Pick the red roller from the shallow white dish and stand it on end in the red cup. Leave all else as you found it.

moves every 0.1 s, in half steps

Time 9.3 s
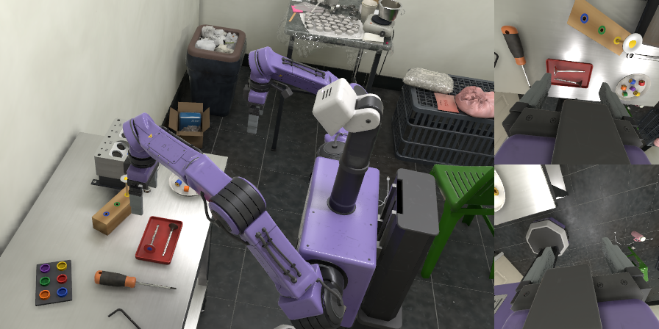C541 R529755590500600500521500598094e604735603 L456753496500600500521500598094e511690433

hold
B500500496
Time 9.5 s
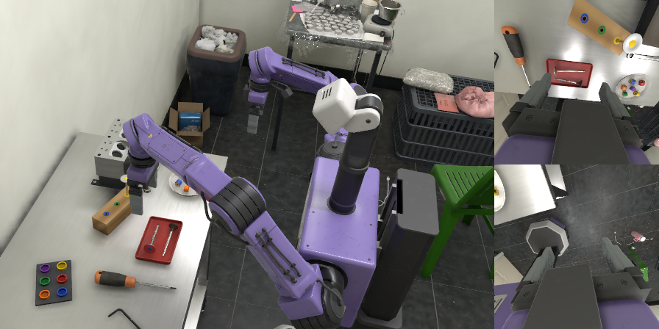C541 R529755590500600500521500598094e604735603 L456753496500600500521500598094e511690433

B500500485
B500500469
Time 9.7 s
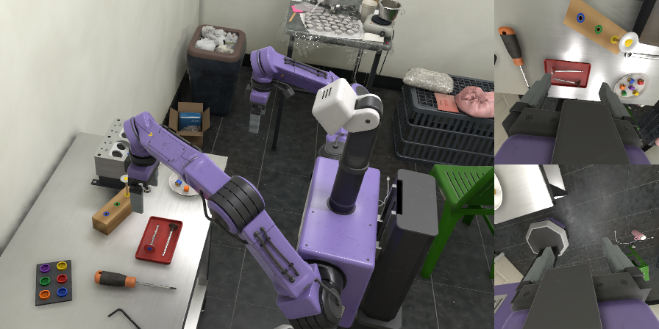C541 R532755591500600500524500597094e606735602 L456753499500600500524500597094e511690434

R502500502 B500500453
R505500503 L503500504 B500500441
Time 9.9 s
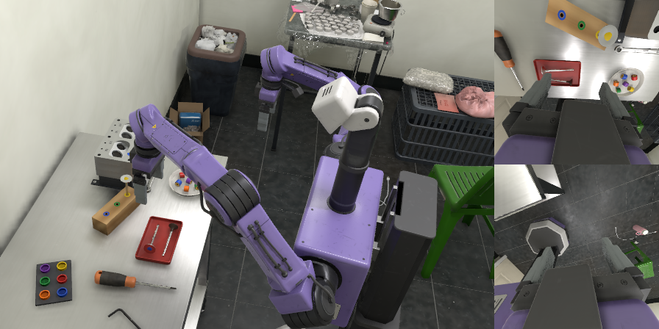C541 R541755595500600500530500595094e614735601 L459753508500600500530500595094e509690439

L503500504 B500500431
B500500425
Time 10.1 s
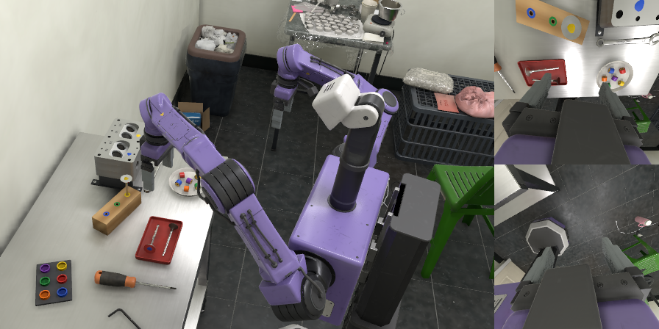C541 R554755599500600500540500592094e627735598 L463753521500600500540500592094e506690447

L502498502 B500500423
R502500500 B500500424
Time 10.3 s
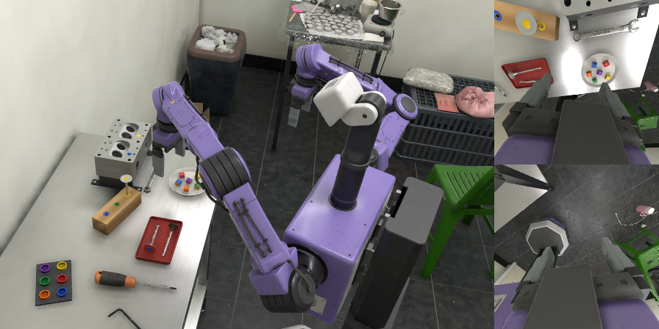C541 R569755602500600500550500587094e641735593 L470753535500600500550500587094e504690456

B500500429
B500500437
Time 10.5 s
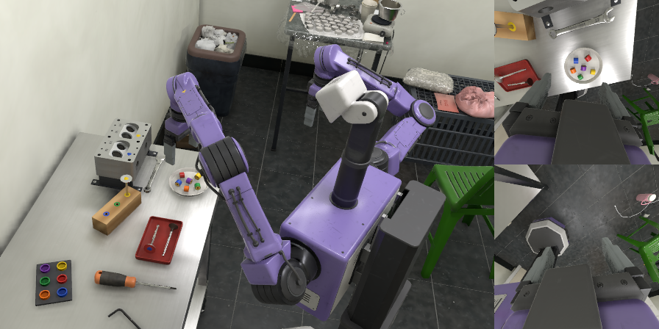C541 R582755604500600500558500581094e653735586 L477753546500600500558500581094e503690465

L498500498 B500500449
R498498498 B500500463
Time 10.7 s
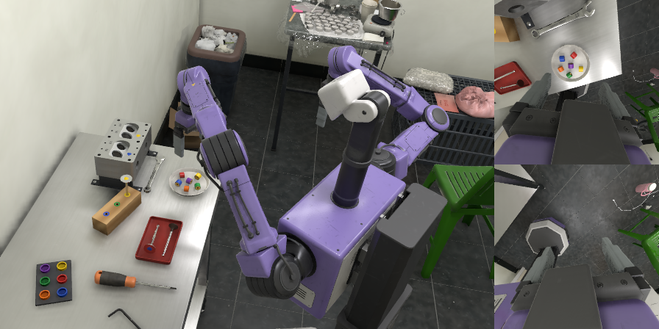C541 R592755604500600500564500577094e662735581 L483753554500600500564500577094e503690471

R496498499 B500500479
L495500497
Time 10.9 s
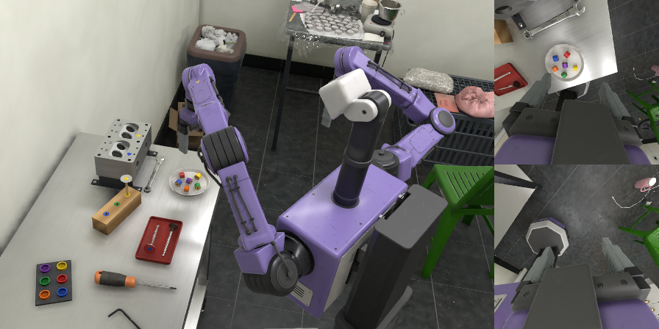C541 R595755604500600500565500576094e666735578 L485753556500600500565500576094e504690475

R496500499
hold
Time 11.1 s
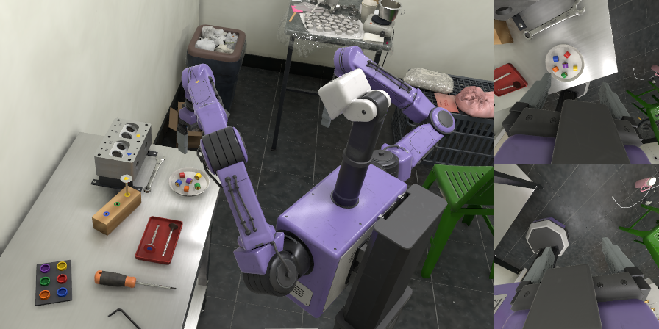C541 R594755603500600500565500576094e666735578 L484753556500600500565500576094e503690474

L500500498
R500500500
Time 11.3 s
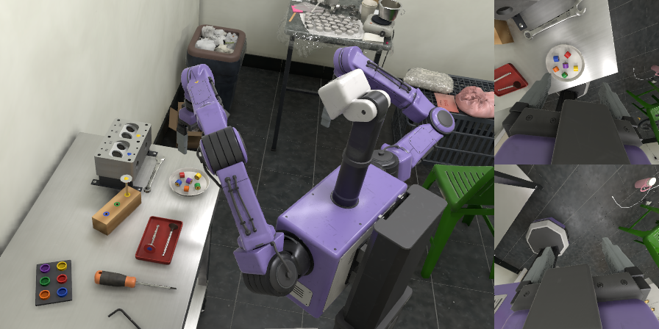C541 R594755603500600500565500576094e666735578 L484753556500600500565500576094e503690474

hold
hold
L498500500499510504460
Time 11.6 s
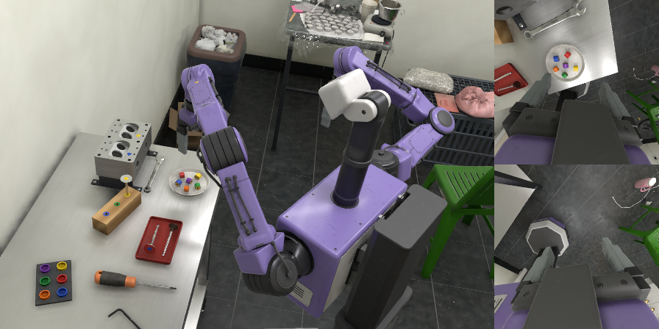C541 R594755603500600500565500576094e666735579 L484753555500600500565500576094e503690474

L498500500495522509460
L498500500492534513460
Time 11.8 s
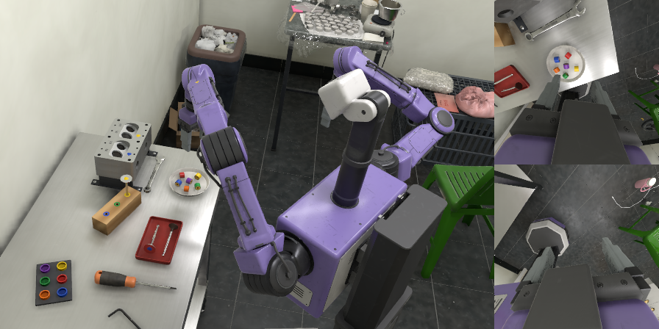C541 R594755603500600500565500576094e666735579 L484753555499600500567501574061e504690474

L498502500490540516476
L496504501488544518500
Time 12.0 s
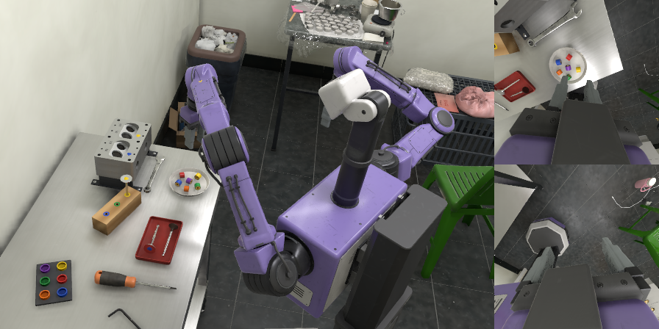C541 R594755603500600500565500576094e666735579 L484753556494600497576507565030e504690475

L496506501488544518500
L496506501486546516500
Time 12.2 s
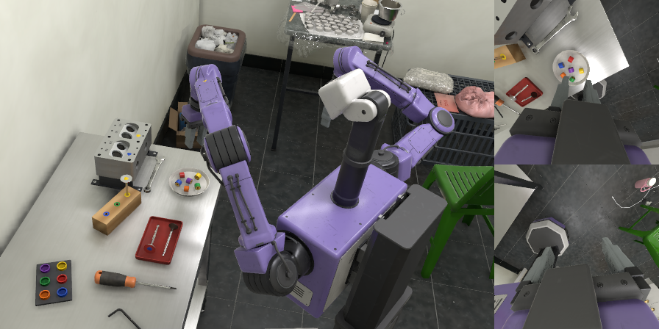C541 R594755603500600500565500576094e666735579 L484753556488599495583513554030e505690476

L496508501486546516500
L498510500484546516500
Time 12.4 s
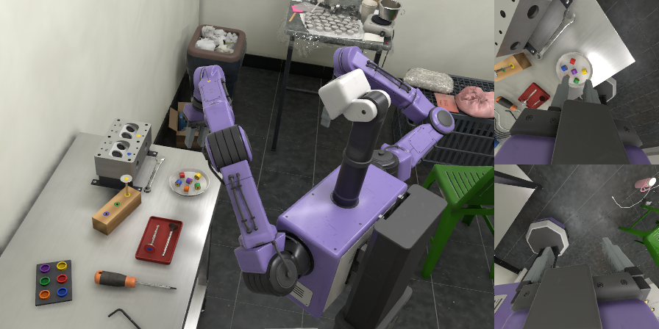C541 R594755603500600500565500576094e666735579 L483754556483598493589518542030e506690477

L498512500482544517500
L498512500480544515500
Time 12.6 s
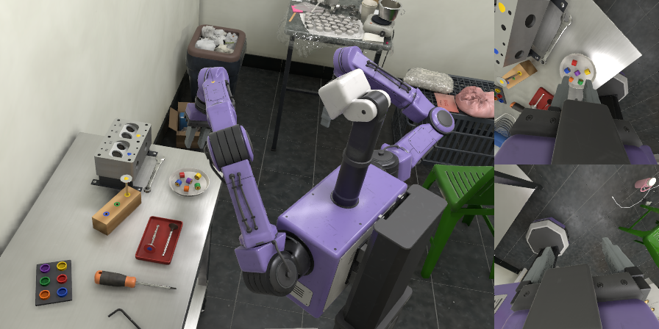C541 R594755603500600500565500576094e666735579 L483755556477597491592524530030e507691478

L498514502480544515500
L496514503480544513500e502514516
